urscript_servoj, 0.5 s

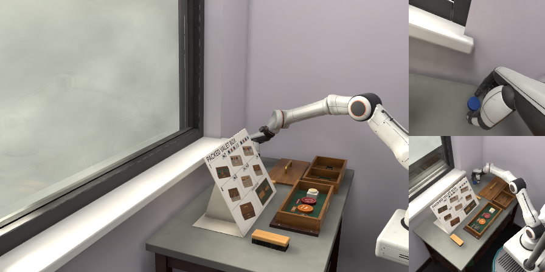R joints 12 46 66 15 37 -27, 868 -79 22, 4 22 -98, 99 -13 1, 29, tips 21 30 177, 22 99 178, 9 62 105, -14 57 94, -31 55 84. Torso joints 367. Base. Camera -90 1534 703, 58 -77 -27, -80 -60 1
servoj([0.2064, 0.8102, 1.1541, 0.2641, 0.6545, -0.4697])
rq_move(200)
set_thumb([0.021, 0.030, 0.177])
set_index([0.022, 0.099, 0.178])
set_middle([0.009, 0.062, 0.105])
set_ring([-0.014, 0.057, 0.094])
set_little([-0.031, 0.055, 0.084])
set_torso([0.367])
set_base([0.000, 0.000, 0.0000])

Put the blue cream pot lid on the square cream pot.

servoj([0.2058, 0.8109, 1.1611, 0.2759, 0.6419, -0.4752])
rq_move(241)
set_thumb([0.021, 0.039, 0.176])
set_index([0.022, 0.087, 0.178])
set_little([-0.030, 0.055, 0.084])
set_base([0.000, 0.000, 0.0001])
